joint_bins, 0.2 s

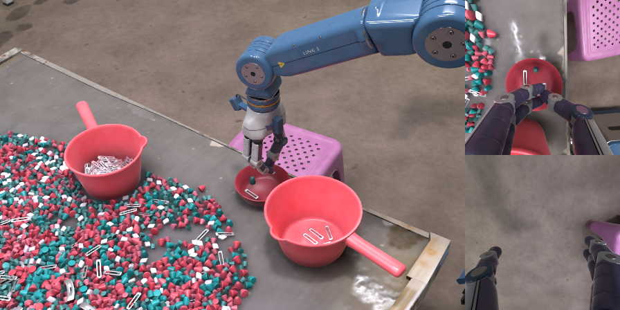R joints 116 0 62 0 -53 -90, 658 -225 22, 0 0 -100, 0 100 0, 126, tips 0 -75 146, 12 74 147, -12 74 147. L joints 116 21 51 -10 -63 67, 655 417 65, 0 0 -100, -16 -99 0, 0, tips 0 5 144, 12 -5 146, -12 -5 145. Torso joints 209. Camera 89 1127 891, 51 -55 -66, -78 -62 -8

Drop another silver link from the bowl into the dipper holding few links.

128 128 128 128 128 128 255 128 128 128 128 128 128 128 128 128 131 128 128 127 125 128 0 128 128 128 128 128 128 128 128 128 128
